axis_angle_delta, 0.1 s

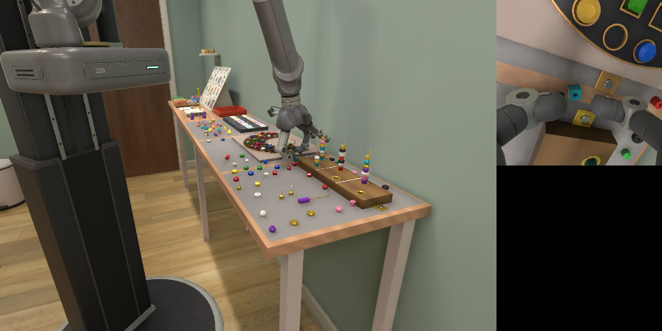R 364 479 823, 6 18 -98, 33 92 19, 20, tips 0 -23 158, 30 125 157, 0 20 160, -30 124 157. Base. Camera 693 -368 1138, -49 79 -36, 86 51 -3

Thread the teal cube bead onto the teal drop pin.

position: 0.0 0.0 -0.7; rotation: -0.71 -0.57 0.40 0.2; gripper: 1.3; thumb: 0.0 0.3 0.0; index: 0.0 0.0 0.0; middle: 0.0 -0.5 0.0; ring: 0.0 0.0 0.0
base: 0.0 0.0 0.0
